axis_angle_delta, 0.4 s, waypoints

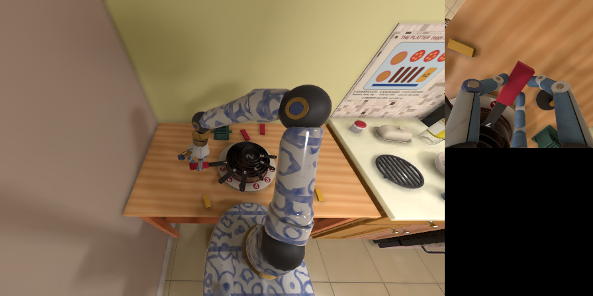R 396 270 103, -8 19 -98, 97 26 -3, 33, tips 0 -28 146, 18 13 145, -18 14 145. Base. Head 0 52. Camera 16 151 706, 62 0 -78, 0 -100 0

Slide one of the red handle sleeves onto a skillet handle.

position: 0.7 -3.1 -0.6; gripper: 1.7; thumb: 0.0 1.7 -0.6; index: -1.2 -1.1 -0.7; middle: 1.3 -1.1 -0.7
base: 0.0 0.0 0.0
